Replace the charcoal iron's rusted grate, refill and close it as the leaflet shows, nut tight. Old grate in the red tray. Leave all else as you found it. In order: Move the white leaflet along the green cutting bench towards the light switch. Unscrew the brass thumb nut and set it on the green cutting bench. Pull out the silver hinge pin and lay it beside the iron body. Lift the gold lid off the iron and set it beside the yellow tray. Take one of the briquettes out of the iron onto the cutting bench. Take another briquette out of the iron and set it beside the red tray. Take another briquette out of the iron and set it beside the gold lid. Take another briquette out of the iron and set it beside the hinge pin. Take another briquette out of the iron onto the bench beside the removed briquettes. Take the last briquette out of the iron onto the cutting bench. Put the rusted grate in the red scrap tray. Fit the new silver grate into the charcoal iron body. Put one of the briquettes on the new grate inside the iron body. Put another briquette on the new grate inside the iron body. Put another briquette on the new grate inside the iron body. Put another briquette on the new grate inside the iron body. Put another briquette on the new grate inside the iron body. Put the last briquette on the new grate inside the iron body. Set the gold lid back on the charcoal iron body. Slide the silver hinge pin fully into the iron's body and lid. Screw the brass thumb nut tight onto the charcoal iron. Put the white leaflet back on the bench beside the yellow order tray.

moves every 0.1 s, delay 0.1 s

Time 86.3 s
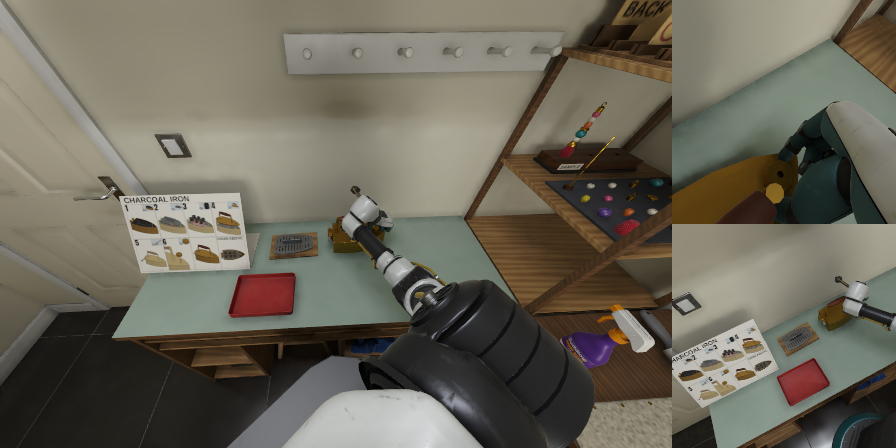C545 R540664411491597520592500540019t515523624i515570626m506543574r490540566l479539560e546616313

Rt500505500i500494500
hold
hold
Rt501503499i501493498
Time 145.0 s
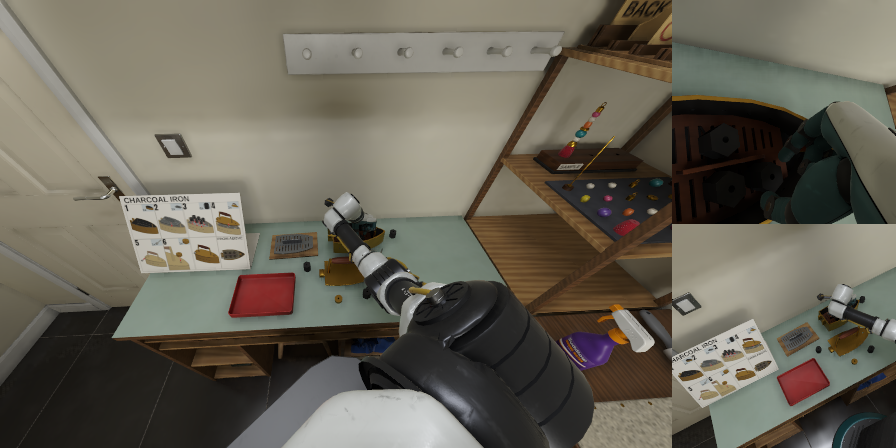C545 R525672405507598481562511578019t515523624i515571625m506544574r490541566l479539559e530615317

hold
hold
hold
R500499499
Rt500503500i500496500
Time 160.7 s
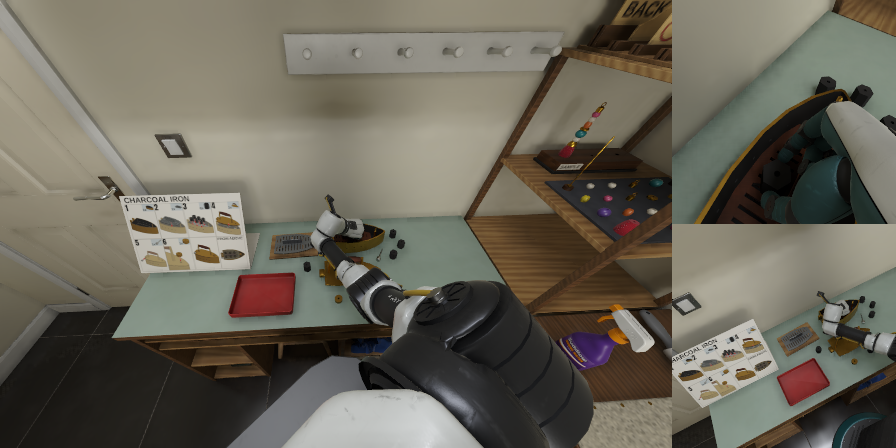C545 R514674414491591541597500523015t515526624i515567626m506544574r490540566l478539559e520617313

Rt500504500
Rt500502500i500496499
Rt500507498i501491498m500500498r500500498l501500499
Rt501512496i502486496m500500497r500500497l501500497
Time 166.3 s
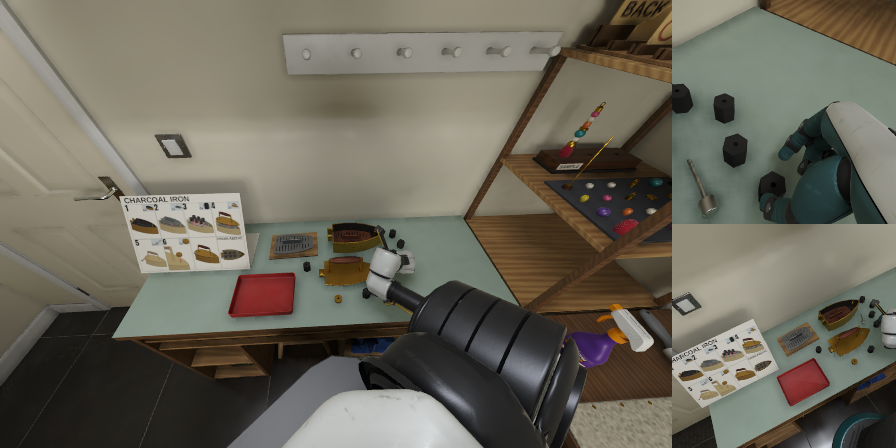C545 R554673375490591541597500523028t515518626i516578627m506543581r490540566l479539559e578615283

Rt500474497i506523497m499557537
Rt500484497i506516497m502543516
Rm502525502
Rm502512499
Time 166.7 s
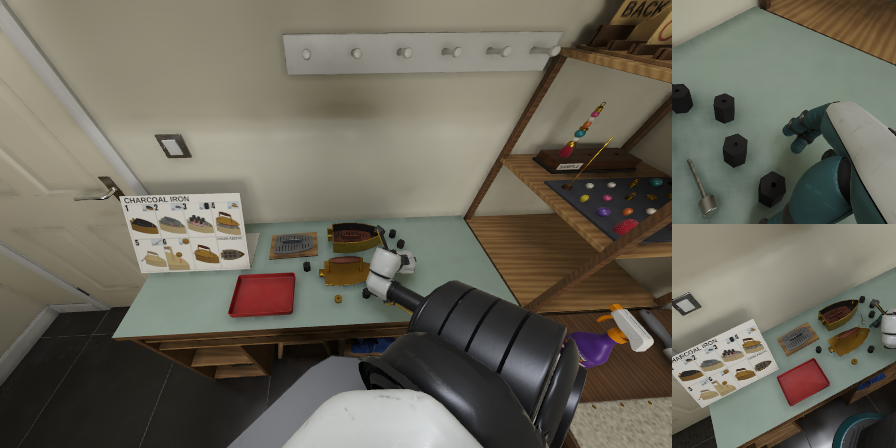C545 R554673375490591541597500523096t515489623i523605624m505597626r490540566l479539559e578615283

hold
R495497504499496499500t500511501i500488501m500488500
R488494510498488497500m500487500
R478489521496478494500t500514501i500487500m500488500
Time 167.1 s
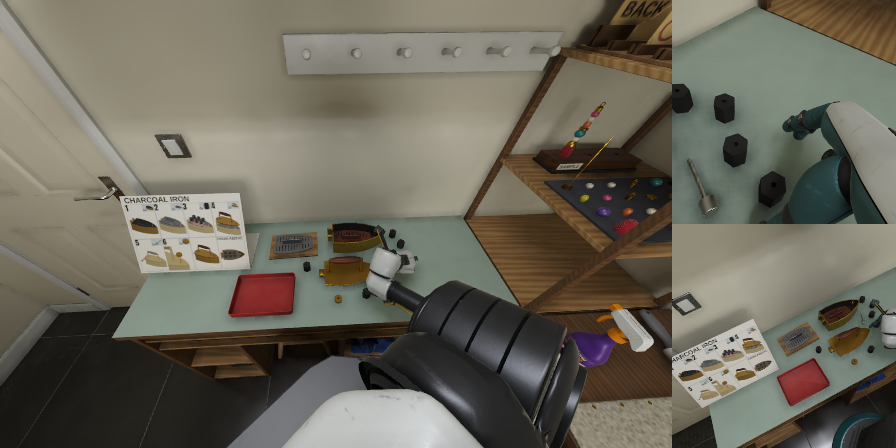C545 R553672375490591540596499526089t515494624i523598626m506598625r490540566l479539559e577615284

R467484531494467491500t500512500i500489500m500488500
R459481539492460489500t500512500i500488500m500488500
R455479542491456488500t500512500i500488500m500488500
R454480543491455487500t500511500i500488500m500488500
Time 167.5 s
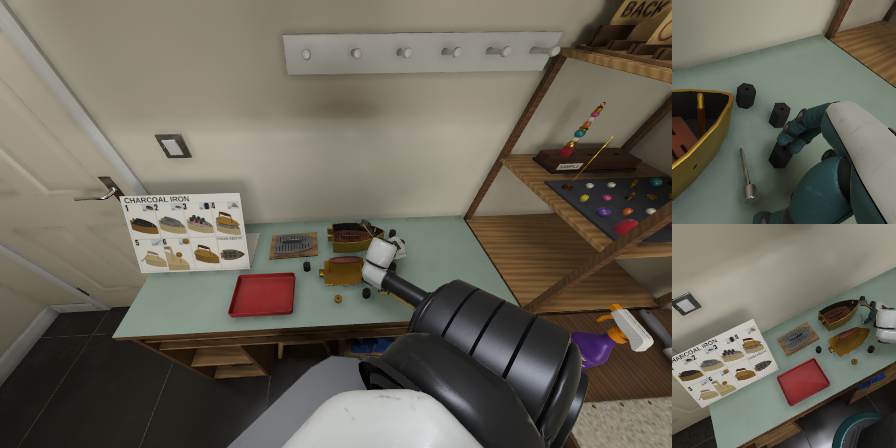C545 R541667387486595527576493565059t515510625i523583625m506583625r490540566l479539559e572616292

R455482542491455487500t500510500i500488500m500488500
R456487541491456488500t500509500i500488500m500488500
R456493539491457488500t500510500i500495500m500495500
R461501534493462490500t500509500i500495500m500495500
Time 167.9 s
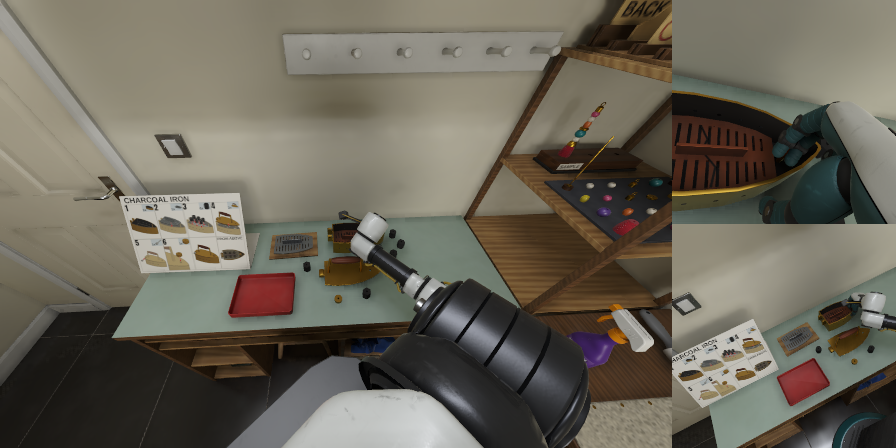C545 R524662402492599508526495596031t515522625i523568626m506568625r490540566l479539559e559617305

R472510523495473493500t500502499m500497499
R484514512498485496500t500502500m500498500
R493510503t500504499i500498499m500498499
R498503499500498500500t500501500i500499500m500500501
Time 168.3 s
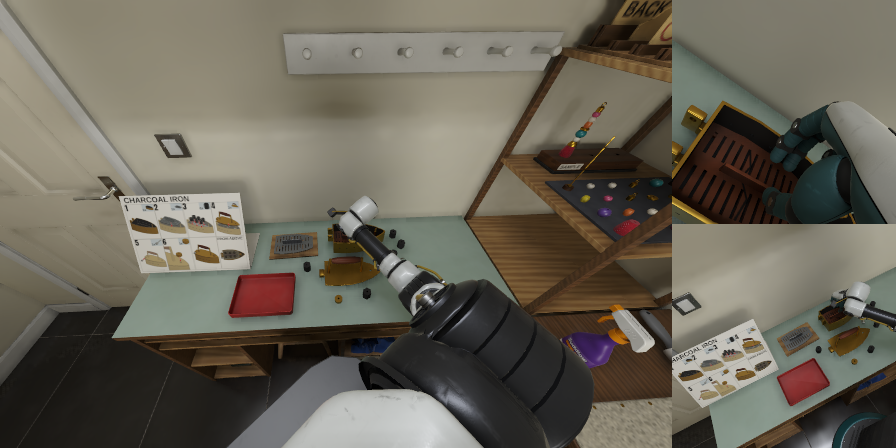C545 R515666410500600500494500600023t515527624i523565626m506565625r490540566l479539559e548617310

Rt500503500i500498500m500498500
Rt500500501i501500500m500500501
hold
Rt500499500i500501500m500501500
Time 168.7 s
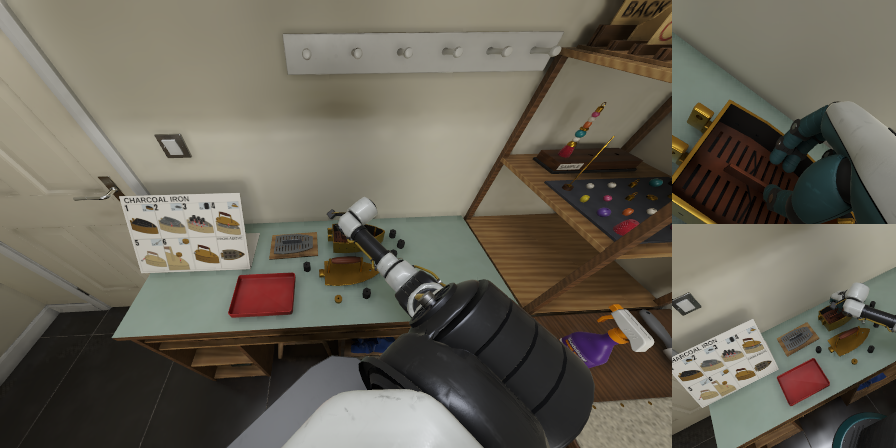C545 R515666410499600500493500600019t515530625i524564625m506564626r490540566l479539559e548617311

R500498498
hold
R501498498
hold
hold
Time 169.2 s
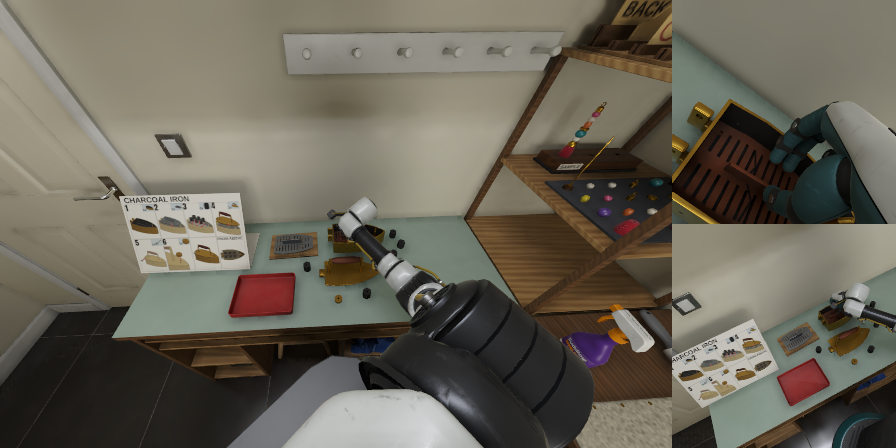C545 R515666410500600500493500600020t515529624i523564625m506564625r490540566l479539559e548617311

hold
R499505499t500503500m500499500
R499512499500501499500t501507498i500497499m500497499r500500499l500500499
R499520499t500503499i500499499m500498499r499500500l500501500
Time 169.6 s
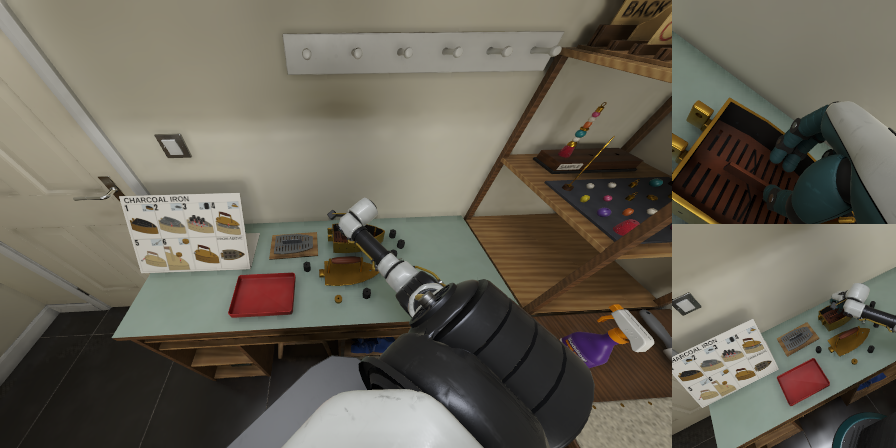C545 R515668410500600500494500600017t515532624i523564625m506563625r490540566l479539559e547618310

R499523499t500507498i500497499m500496499r500500498l500500499
R499521499t500498501i500501501m500500501r500500501l500500501
R500515499t500503499i500499500m500498499r500500499l500500499
R500506499t501508498i499496499m500496498r500500497l501500497
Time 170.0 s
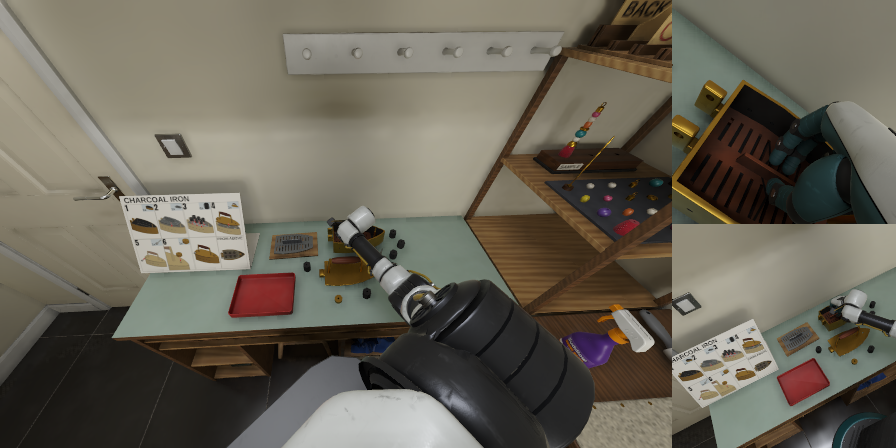C545 R515677410500600500494500600012t515535623i524563625m506561625r490540566l479539559e543619310

Rt500496501i500500501m500501500r500500501l500500501
Rm500503502r500500502l500500502
Rt499492502i501502501r500500502l500500502
Rt499497501
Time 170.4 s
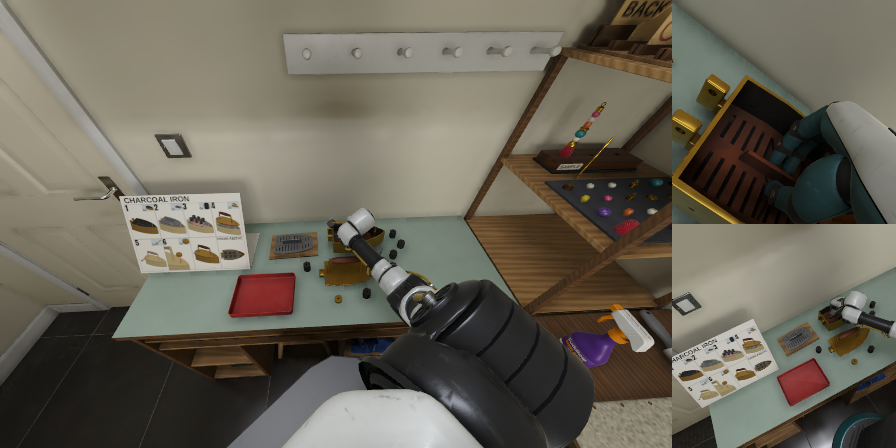C545 R515677410500600500494500600016t515532624i524562626m506562625r490540566l478539560e543619310

Rt500505500i500494500m500495500
hold
Rt500506500i500494500m500494500
Rt500505500i500493500m500494500
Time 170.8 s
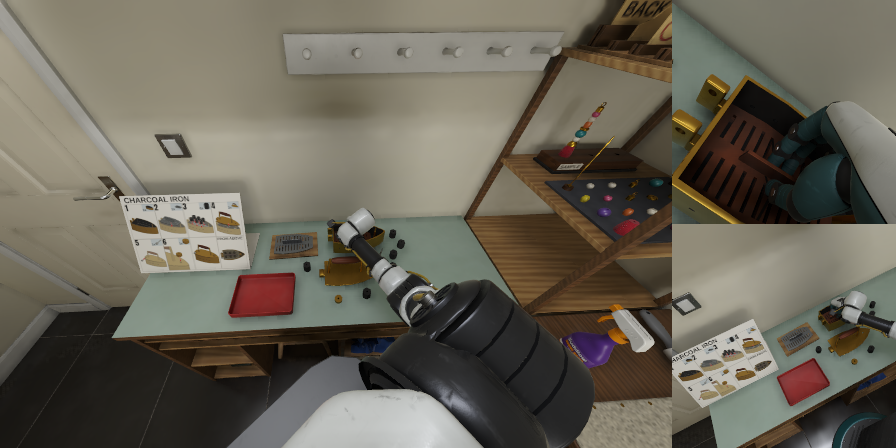C545 R515677410500600500494500600006t515536624i524557626m506557626r490540566l479539559e543619310

Rt500504500i500494500m500495500
Rt500505500i500498499m500499499
Rt500504498i499495498m500497498
Rt501511496i498493497m499495497r500500498l500500498
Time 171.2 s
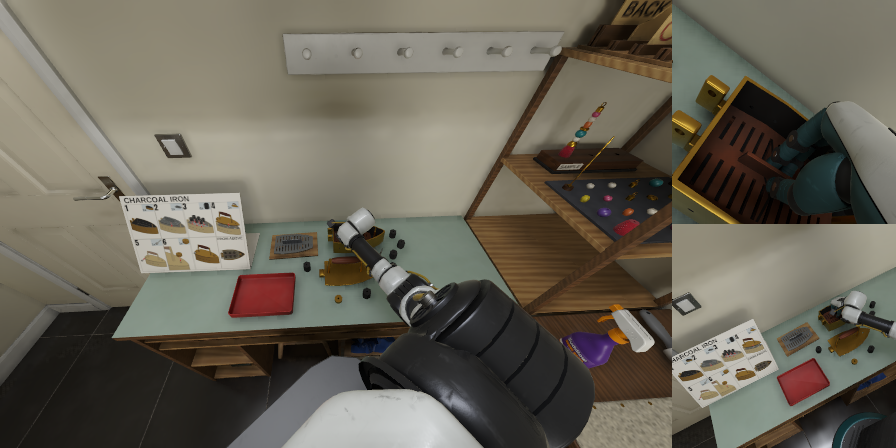C545 R515677410500600500494500600001t515538625i524554626m507555625r490540566l479539559e543619310

Rt502516493i497489496m499491496r500500497l501500497
Rt502517493r500500497
Rr500500497l501501497
Rr500500497
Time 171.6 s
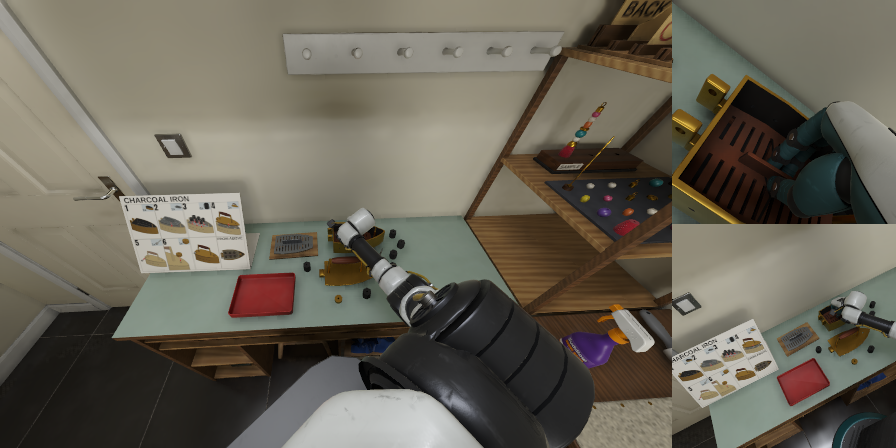C545 R515677410500600500494500600000t515539624i524553626m506553625r490540562l479539556e543619309

R500493499r500500497l500500498
R500487499r500500497l500500498
R499477500
R499469499r500501497l500501498
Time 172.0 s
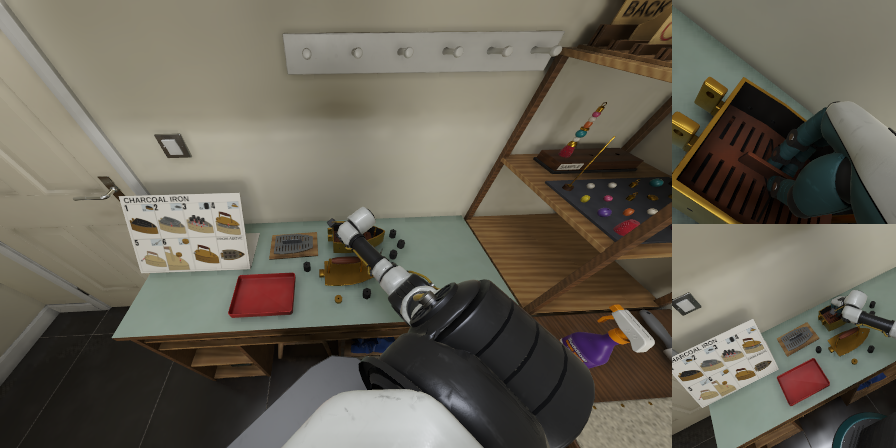C545 R515674409500600500494500600000t515539624i524553626m506553625r490540559l479540553e545619309

R499462499
R501459497
R501455493500501500500r500501499l500501499
R502452484500503500500
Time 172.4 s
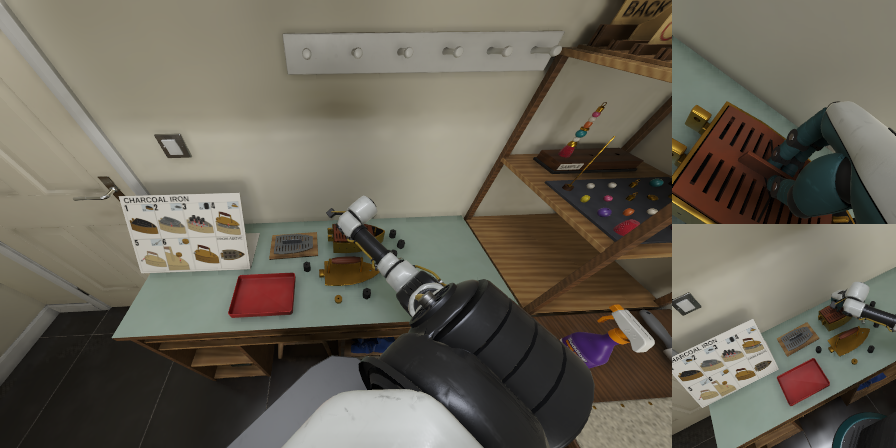C545 R515661409500600500495500600000t515539624i524553626m506554625r490541557l478541552e550616311

R504455469500507500500
R506462455500510500500r499501499
R507474444500512500500
R508483440500512500500
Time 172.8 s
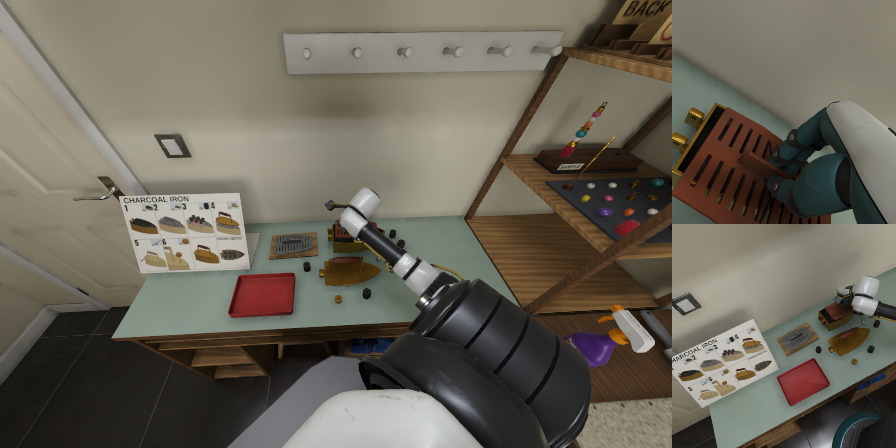C545 R517647395500600501506499600000t515539624i524553626m506554625r490542556l478542551e564614306

R508491438499513500500
R508495438499513500500
R507498438499513500500
R507499441499512500500
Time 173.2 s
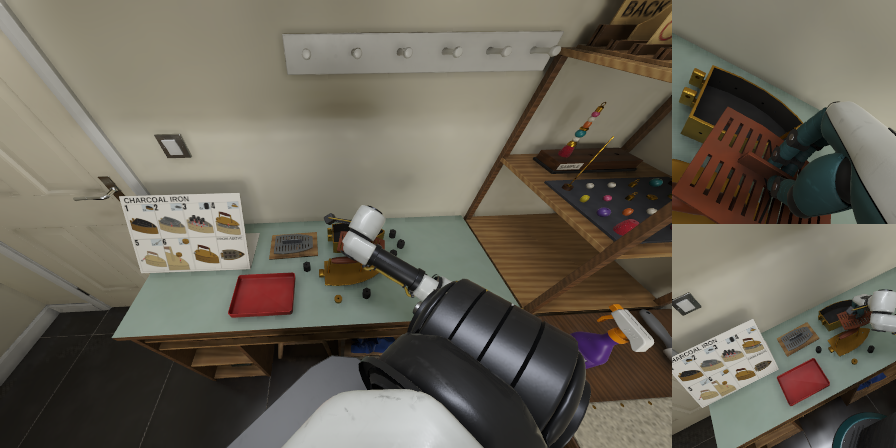C545 R521645372500600501522499597000t515539624i524553626m506554625r490542556l478542551e574614294

R506499452499510500500
R504499466499508499500
R501499482
R499499493
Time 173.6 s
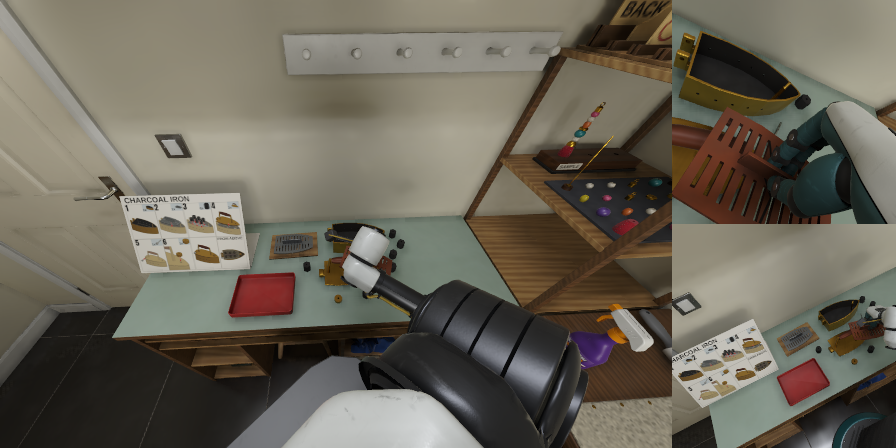C545 R523645358500600500533500594000t515539624i524553626m506553625r490542556l478542551e574618284

R499498499500500500500
hold
R498498499
hold
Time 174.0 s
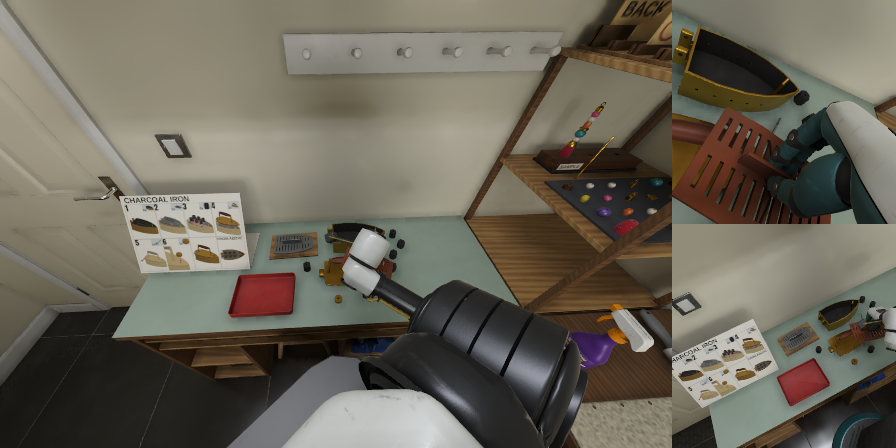C545 R523645357500600500533500594000t515539624i524553626m506553625r490542556l478542551e574617283

hold
hold
hold
hold
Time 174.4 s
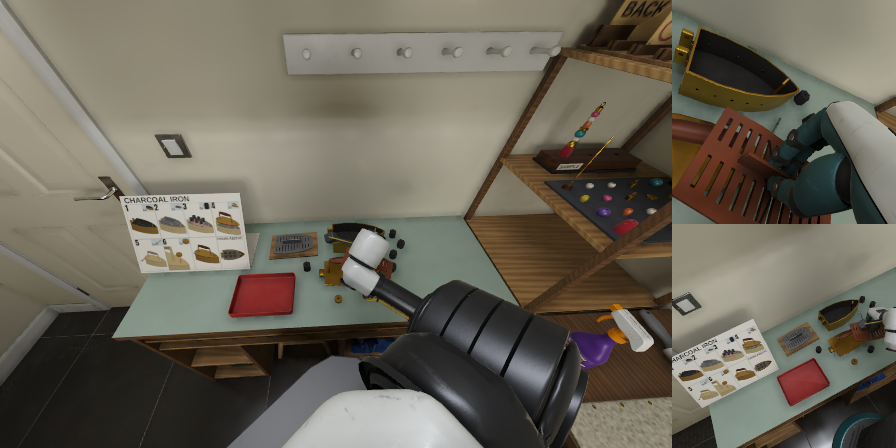C545 R523645357500600500533500594000t515539624i524553626m506553625r490542556l478542551e574618283

R497499500
hold
hold
hold
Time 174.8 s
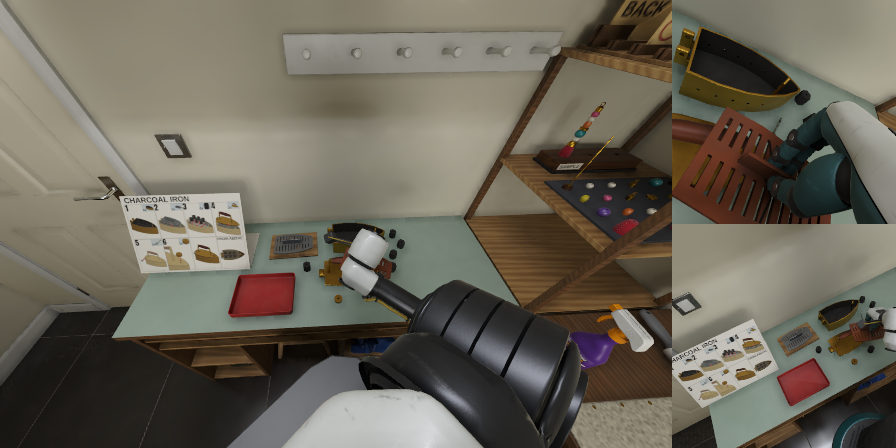C545 R523645357500600500533500594000t515539624i524553626m506553625r490542556l478542551e573619282

B500500501
B503505509
B510515524
B517527541
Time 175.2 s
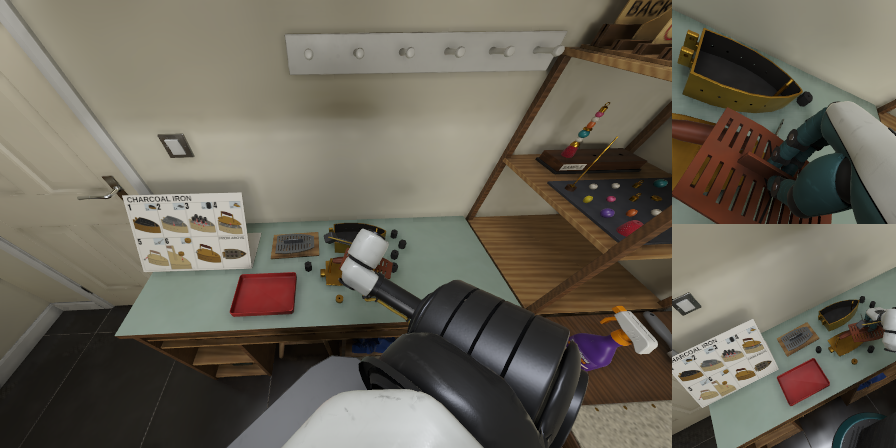C545 R521645357500600500533500594000t515539624i524553626m506553625r490542556l478542551e570619282

B523537556
B526543566
B528547572
B528547572
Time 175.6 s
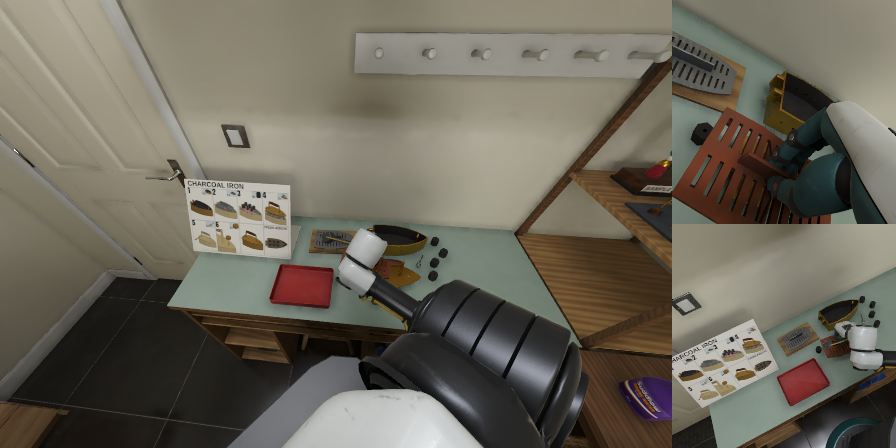C545 R522645357500600500533500594000t515539624i524553626m506554625r490542556l478542551e571620281

B526544567
B522537557
B517528544
B511517527
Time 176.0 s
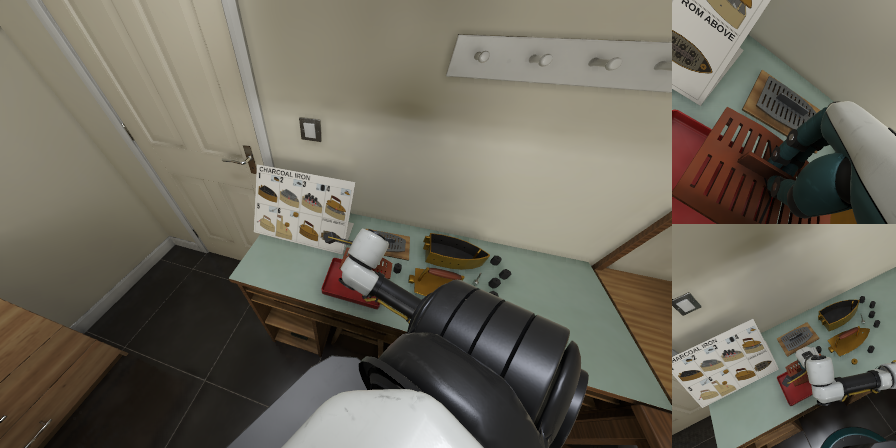C545 R524645357501600500533500594000t515539624i524553626m506554625r490542556l478542551e576618283

hold
hold
hold
hold
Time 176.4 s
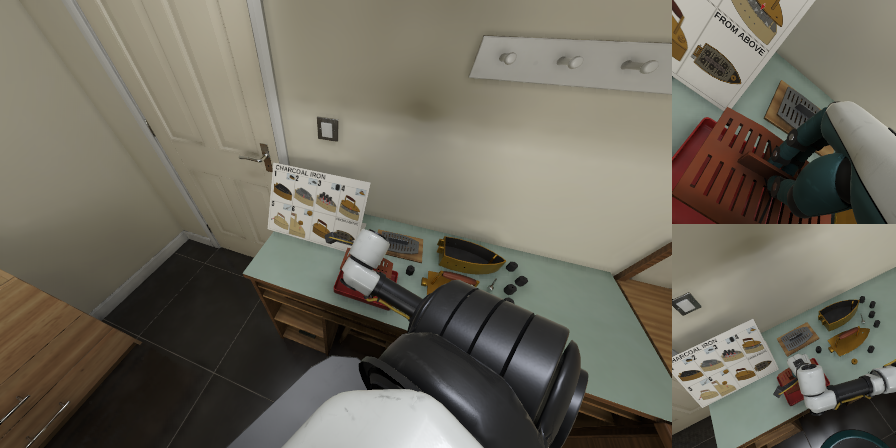C545 R523646358500600500533500594000t515539624i524553626m506554625r490542556l478542551e574618283

hold
hold
hold
hold
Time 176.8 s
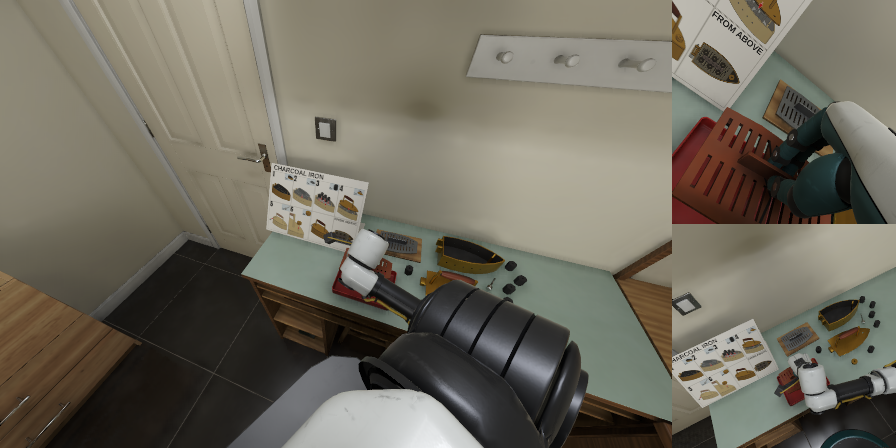C545 R523645357500600500533500594000t515539624i524553626m506554625r490542556l478542551e573619282

hold
hold
hold
R498505499
